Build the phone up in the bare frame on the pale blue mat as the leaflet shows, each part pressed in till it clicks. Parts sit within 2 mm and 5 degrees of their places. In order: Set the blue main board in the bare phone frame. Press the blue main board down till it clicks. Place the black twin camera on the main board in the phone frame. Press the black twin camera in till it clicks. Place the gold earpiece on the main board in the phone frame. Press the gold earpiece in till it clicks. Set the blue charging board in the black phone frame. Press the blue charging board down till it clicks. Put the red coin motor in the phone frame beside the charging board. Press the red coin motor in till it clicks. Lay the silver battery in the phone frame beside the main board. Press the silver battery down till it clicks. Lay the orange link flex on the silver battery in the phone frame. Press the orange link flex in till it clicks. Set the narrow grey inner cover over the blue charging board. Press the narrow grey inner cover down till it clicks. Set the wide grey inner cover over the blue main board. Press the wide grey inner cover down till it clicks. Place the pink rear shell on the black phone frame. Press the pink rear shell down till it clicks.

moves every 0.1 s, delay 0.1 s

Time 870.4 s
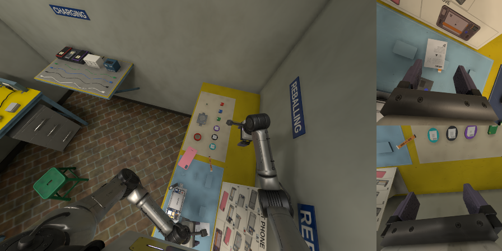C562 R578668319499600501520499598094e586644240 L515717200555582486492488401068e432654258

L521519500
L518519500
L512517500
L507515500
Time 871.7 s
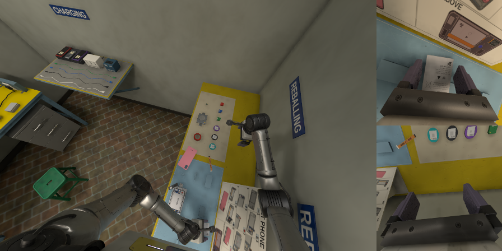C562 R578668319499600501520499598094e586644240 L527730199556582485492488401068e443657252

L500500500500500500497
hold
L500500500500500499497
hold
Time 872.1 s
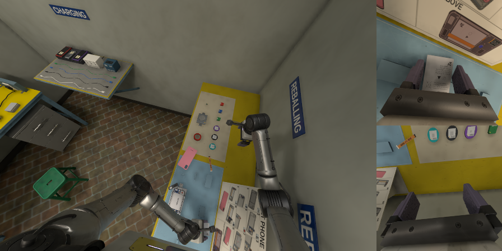C562 R578668319499600501520499598094e586644240 L527730200556582486492488401062e443657252

L500500500500500500497
hold
L500499500
L498492501
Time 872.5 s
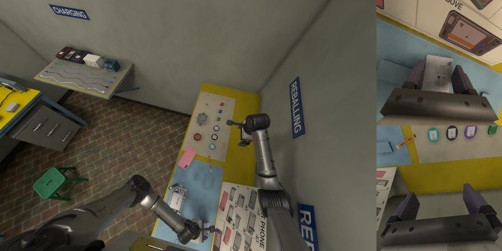C562 R578668319499600501520499598094e586644240 L527730200556581486492488401058e443657252

L494484503500499500500
L486479509500493500500
L477477515501485500500
L469479519502478500500
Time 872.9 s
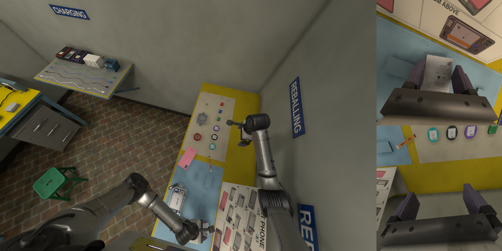C562 R578668319499600501520499598094e586644240 L524725201557581488495488401058e439656254

L465482522503473500500
L462486524503469500500
L460489524503468500500
L460493524503468501500
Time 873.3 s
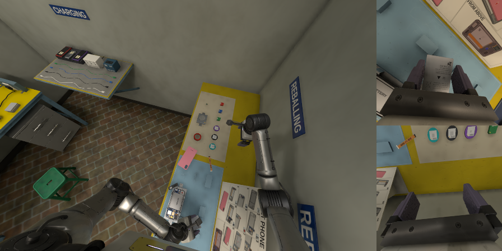C562 R578668319499600501520499598094e586644240 L510717210556582512532491406058e418656247

L461495524503467501500
L462498524503466501500
L463501523503466502500
L468504520502469502500
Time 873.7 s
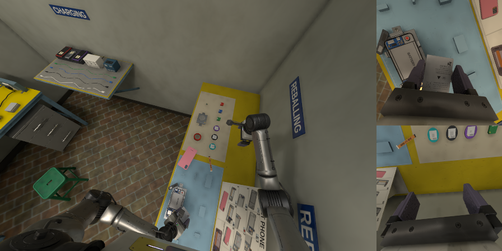C562 R578668319499600501520499598094e586644240 L494714221543581539571495430058e403653236

L475506517502472502500
L483508512502477502500
L491508507501483502500
L497505503500491501500
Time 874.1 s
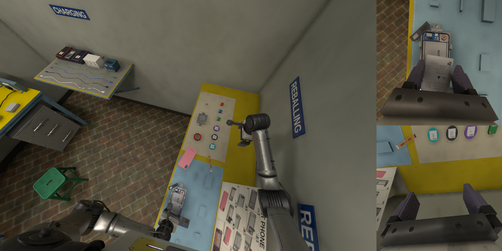C562 R578668319499600501520499598094e586644240 L483717228522581554593499464058e399653228

hold
hold
L500500499
hold
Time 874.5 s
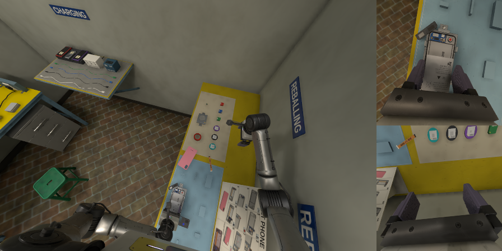C562 R578668319499600501520499598094e586644240 L482718229517581556596500472058e401653226

hold
L502503508
L505506516501500500500
L506508520
L506509517
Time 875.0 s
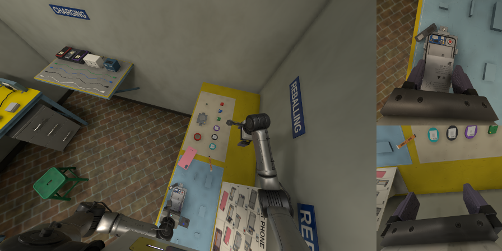C562 R578668319499600501520499598094e586644240 L483719232517581556596500472058e401653228

L504511513500501500500
L502511509
L502509505
L501507502
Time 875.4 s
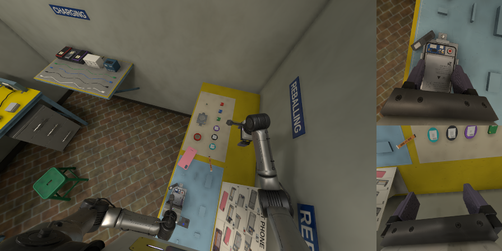C562 R578668319499600501520499598094e586644240 L485724238517581556596500471058e404654230

hold
hold
hold
L500501500500500500507
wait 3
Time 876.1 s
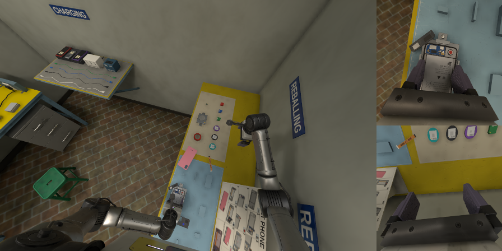C562 R578668319499600501520499598094e586644240 L485725238517581557596500471058e405655231

hold
hold
L499498501
L499494501
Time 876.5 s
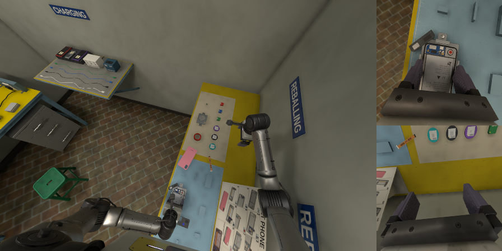C562 R578668319499600501520499598094e586644240 L485725238517581556596500471065e405655231

L500492500
hold
hold
hold
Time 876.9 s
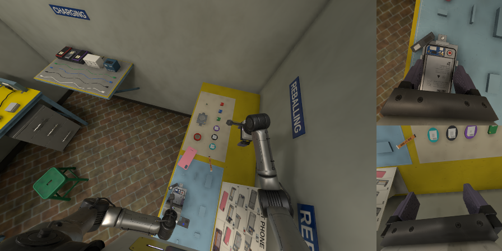C562 R578668319499600501520499598094e586644240 L485723238517581556596500471065e404654231

L500501501500500500460
hold
L500501501
L500502501
Le502501504
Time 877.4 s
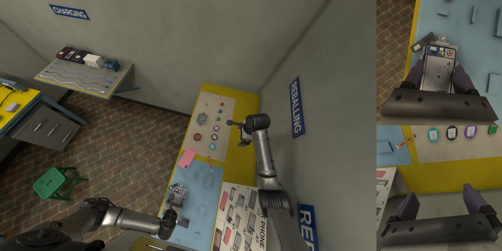C562 R578668319499600501520499598094e586644240 L485723238517581556596500471058e404654231

L501501500
L501502500
L500504499
L500505500
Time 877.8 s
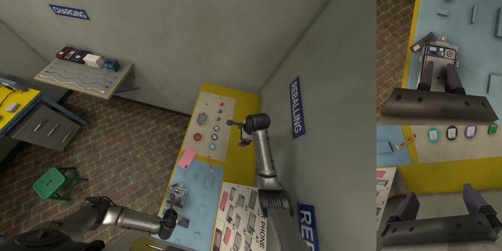C562 R578668319499600501520499598094e586644240 L485724239517581556596500471025e404654232

L500507501
L500509502500500500500
L500510502
hold
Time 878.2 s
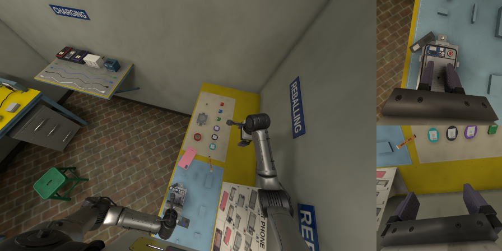C562 R578668319499600501520499598094e586644240 L485725239517581557596500471025e405655232

hold
L500506501
L499502500
L499501500
hold
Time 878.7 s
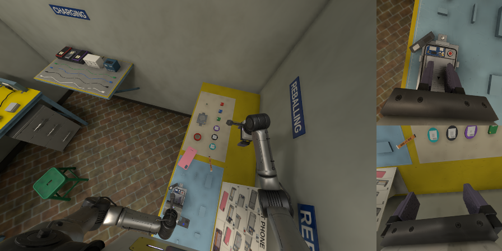C562 R578668319499600501520499598094e586644240 L485724239517581557596500471025e405655232

hold
hold
Le503500508
L500501500e505500515
L500501500500500500495e506500518
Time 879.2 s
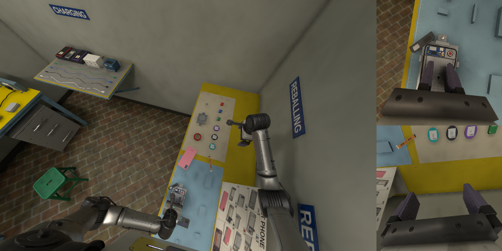C562 R578668319499600501520499598094e586644240 L485724239517581557596500471025e405654233

L502497501e503499510
L504489503e500499503
L512483509499498500500
L520482516499496501500
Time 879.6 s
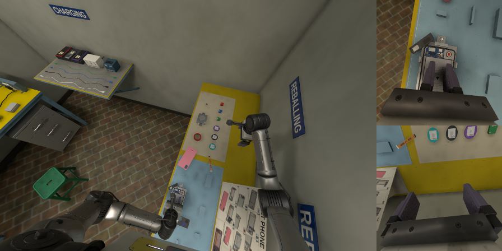C562 R578668319499600501520499598094e586644240 L486722239517581557596500471020e406654237

L531483523498494501500
L537486526498494501500
L540489529498494500500
L540492530498493500500
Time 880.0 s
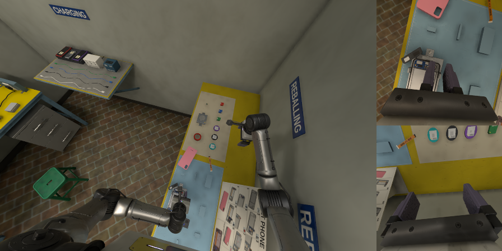C562 R578668319499600501520499598094e586644240 L497716248512582556598500478020e415657240

L540494530497493500500
L541496530497493500500
L541498530497494500500
L541499530498494500500
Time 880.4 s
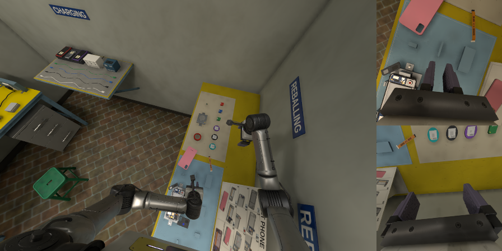C562 R578668319499600501520499598094e586644240 L514713260507584553599500488020e431659244

L540500531498493500500
L540502531497493500500
L537503530497493500500
L532505528497493500500
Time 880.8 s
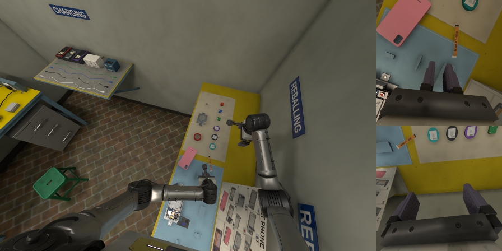C562 R578668319499600501520499598094e586644240 L532713273501586551600500498020e451657248

L524507522498494500500e535488510
L517508517498495500500e526489510
L509506511499496500500e516493506
hold
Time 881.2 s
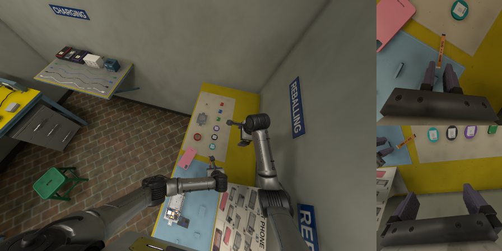C562 R578668319499600501520499598094e586644240 L543716283497588547600500507020e466652252

L500501500
hold
hold
Le499498506
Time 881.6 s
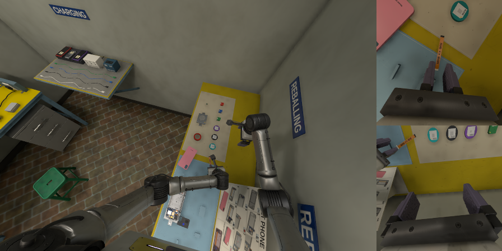C562 R578668319499600501520499598094e586644240 L543717284496588547600500509020e468652253

L500500500e500494516
Le501490522
Le502488524
Le503488523
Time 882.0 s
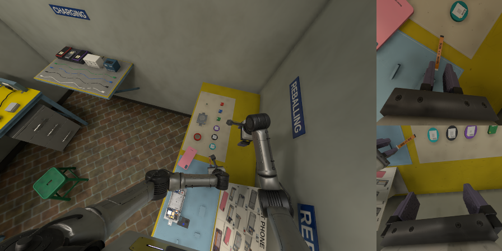C562 R578668319499600501520499598094e586644240 L544717284496588547600500509020e468649258

Le504487522
L499503506
L499507514
L498513518499500499500
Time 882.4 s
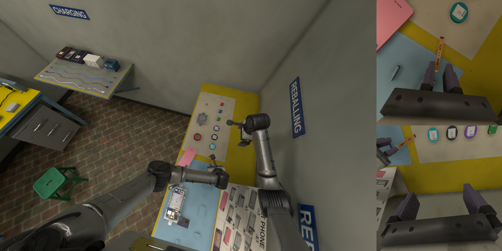C562 R578668319499600501520499598094e586644240 L543718286496588547600500509020e470645266

L498517520499501499500
L498519519
L499518515
L500517510
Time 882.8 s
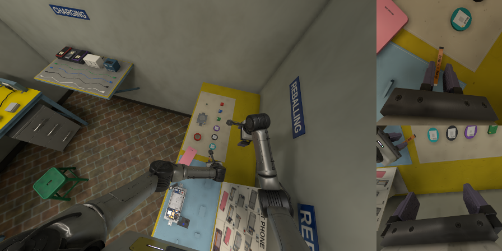C562 R578668319499600501520499598094e586644240 L543725294497588546600500508020e473644266

L500516507
L500512504
L500509501
L499506500
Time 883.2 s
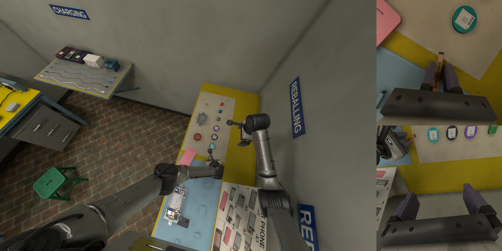C562 R578668319499600501520499598094e586644240 L543731297497589546600500508020e478643263

hold
hold
L500500500500500500497
hold
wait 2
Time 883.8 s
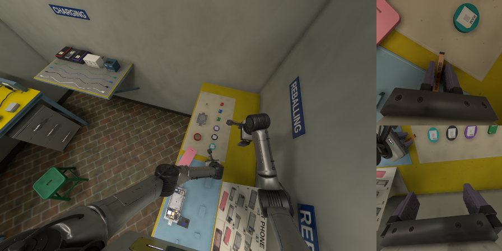C562 R578668319499600501520499598094e586644240 L542732297497589546600500508020e479643262

L500500500500500500497
hold
L500500500500500500497
hold
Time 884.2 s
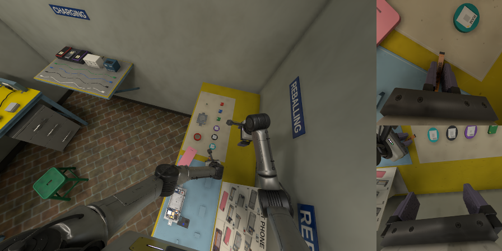C562 R578668319499600501520499598094e586644240 L542732297497589546600500508014e479643262

L500500500500500500497
hold
hold
L498495498
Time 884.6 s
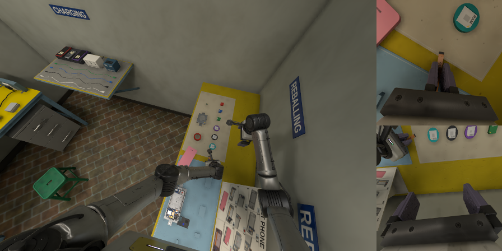C562 R578668319499600501520499598094e586644240 L542732297497589546600500508010e479643262

L495487495
L487482488500501500500e469505517
L479481479500502500500
L471482470500504500500
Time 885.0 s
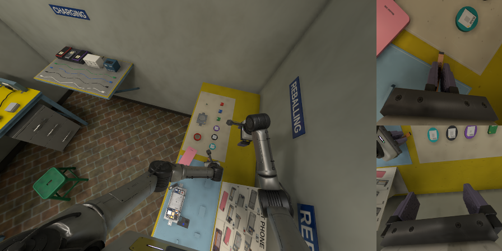C562 R578668319499600501520499598094e586644240 L539726293497588547600499507010e471644266

L466484464500505500500
L463487462500505500500
L462489461500505500500
L462491460500505500500
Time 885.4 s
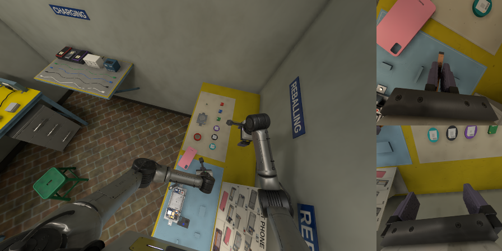C562 R578668319499600501520499598094e586644240 L525719278501588547600499500010e452648270

L462492459500506501500
L462494460500506501500
L462495460500506500500
L462496460500506500500
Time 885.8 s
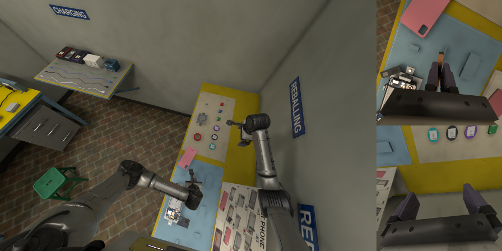C562 R578668319499600501520499598094e586644240 L509716262504588547600499492010e435650268

L462497460500506500500
L462498460500506500500e472500491
L462499460499506500500
L465501464500507500500
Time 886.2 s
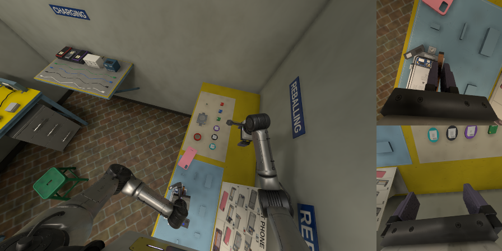C562 R578668319499600501520499598094e586644240 L493715245509588546598499483010e422651263

L468503467500507500500
L475506475500506500500
L482509484500506501500
L490508492
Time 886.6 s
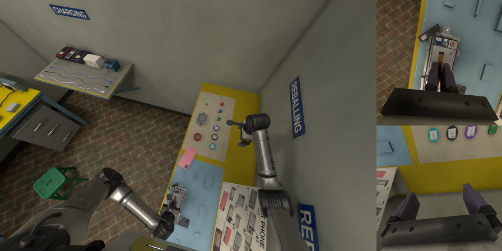C562 R578668319499600501520499598094e586644240 L480716233513588545596499474010e413650259

L497503497500502500500
L500500499
hold
hold
L502503506
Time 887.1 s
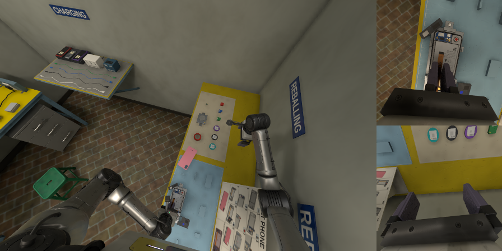C562 R578668319499600501520499598094e586644240 L479717231515588545596499471010e411650258

L504506513
L505508517
L505509517
L504511514
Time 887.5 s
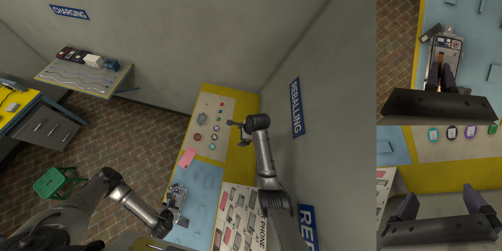C562 R578668319499600501520499598094e586644240 L480720235514588545596499471010e412649260

L503511510
L502509505
L501507502
L500505500
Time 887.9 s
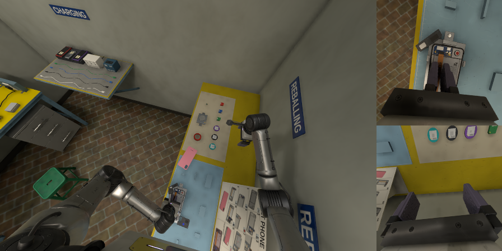C562 R578668319499600501520499598094e586644240 L481724240514588545596499471010e413649261

L500502500
hold
hold
L500501500500500500507
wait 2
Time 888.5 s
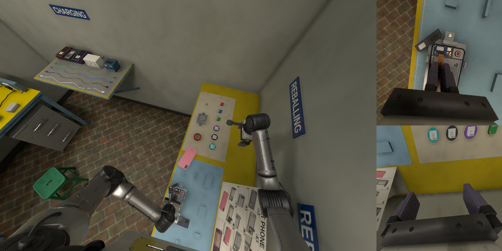C562 R578668319499600501520499598094e586644240 L481725240514588545596499471010e414649261

hold
L499499501
L499495501
L499492500
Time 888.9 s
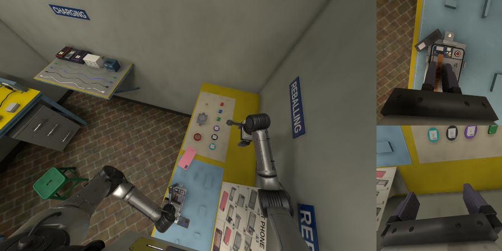C562 R578668319499600501520499598094e586644240 L481725240514588544596499471017e414649261

L500494500
hold
hold
hold
L500501499500500501483
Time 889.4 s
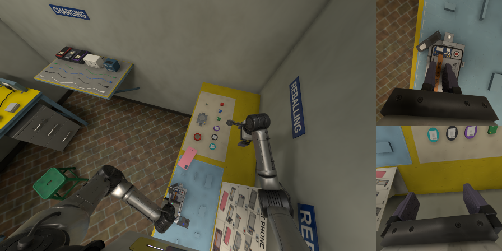C562 R578668319499600501520499598094e586644240 L481723240514588545596499471017e413649262

L500502500
L500503500
hold
L500502500
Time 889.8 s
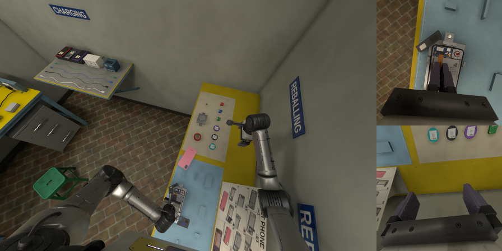C562 R578668319499600501520499598094e586644240 L481724240514588545596500471000e413649262

L500502500
L500503500e503500502
L500504500
L501505501
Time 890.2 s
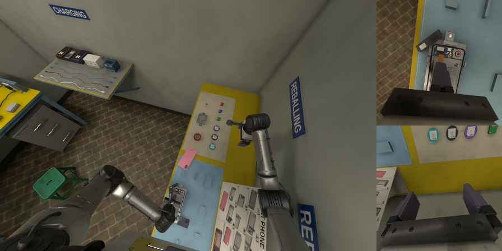C562 R578668319499600501520499598094e586644240 L481725240514588545596500471000e414649262

L501507501
L501509502
L501510502
L501510502500500500500
hold
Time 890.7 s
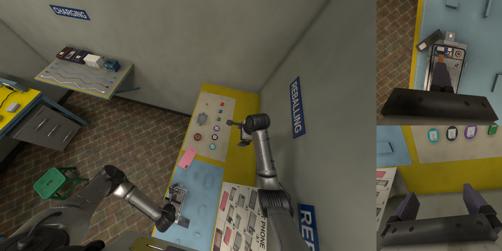C562 R578668319499600501520499598094e586644240 L481725240514589544596500471000e414649262

L501506501
L501501500
hold
hold
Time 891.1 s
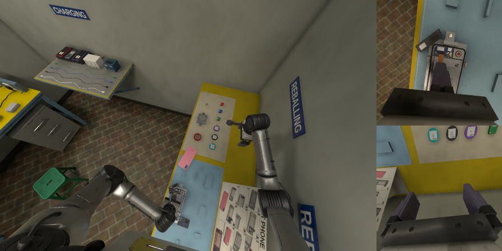C562 R578668319499600501520499598094e586644240 L481725240513589544596500471000e414649262

L500501500
hold
L500500501500500500540
L500494502499498499540
L500486503499494499540
